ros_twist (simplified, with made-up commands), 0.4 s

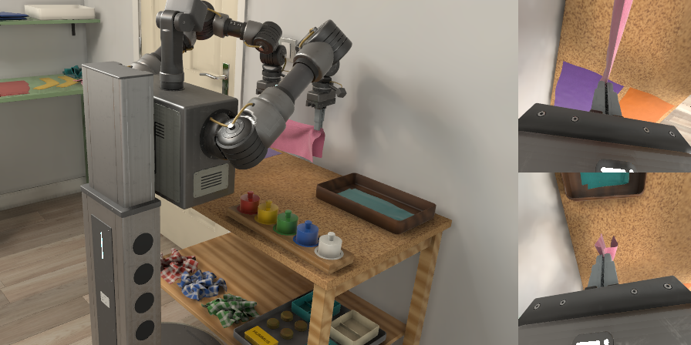R 579 -91 195, 0 0 -100, -99 -12 0, 2. L 554 115 195, 0 0 -100, -99 -12 0, 2. Base. Camera -780 -1149 687, 67 65 -36, 71 -70 6

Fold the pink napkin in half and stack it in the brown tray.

right_twist: {linear: {x: 0.000, y: -0.002, z: 0.000}, angular: {x: 0.00, y: 0.00, z: 0.00}}
right_gripper: {position: 0.000}
left_twist: {linear: {x: 0.001, y: -0.003, z: -0.001}, angular: {x: 0.00, y: 0.00, z: 0.00}}
left_gripper: {position: 0.004}
cmd_vel: {linear: {x: 0.000, y: 0.000}, angular: {z: -0.206}}
